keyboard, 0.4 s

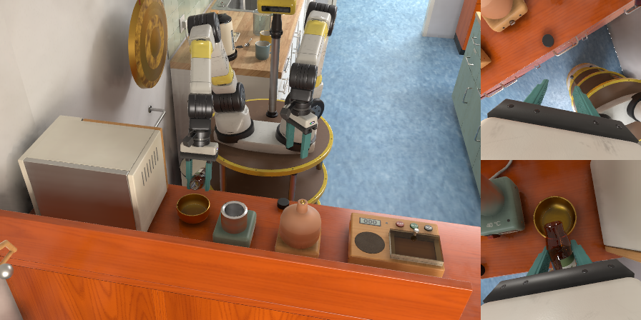R -128 1007 1195, -5 96 -28, -99 0 16, 47. L 188 925 1284, 0 100 0, -58 0 81, 60. Camera 1070, 0 60 80, 100 -1 0

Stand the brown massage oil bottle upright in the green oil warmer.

R> d20 r42 s15 k10 q3 l1 x10
